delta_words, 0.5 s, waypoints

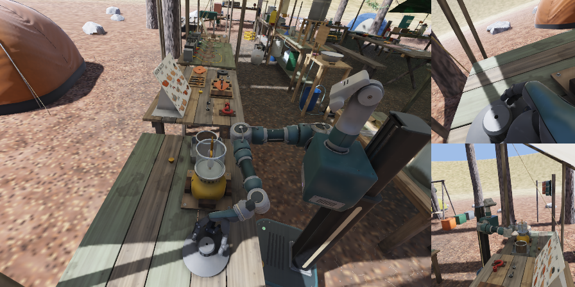R 27 658 294, -36 58 -73, -90 -1 44, 81, tips 15 -2 125, 24 94 125, 7 95 125, -10 40 66, -21 39 59. Camera 1441, 5 62 78, 100 -8 0

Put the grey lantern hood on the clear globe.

R up 1 tipaway 0 close 12t500506500i500494500m499491500r500500500l500500501
